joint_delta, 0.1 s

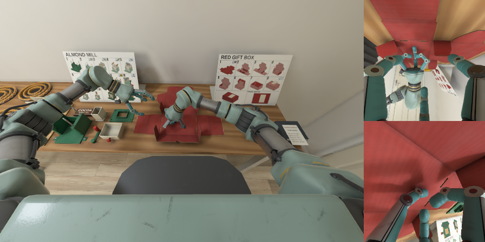R joints 59 12 -77 82 -133 80 131, 498 83 14, 0 43 -90, 0 90 43, 10, tips 0 1 146, 17 9 109, -16 9 109. L joints 63 48 -66 80 -91 84 28, 543 193 134, 0 -72 -70, 86 35 -36, 101, tips 0 62 147, 50 -29 147, -48 -28 147. Torso joints 413. Base. Head 0 55. Camera 97 3 617, 57 0 -82, 0 -100 0

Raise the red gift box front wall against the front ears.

R495501495494499501497516t500474510i500500500m500500500 L521447492397506524268482t500492500i491505500m510506500 B500500500
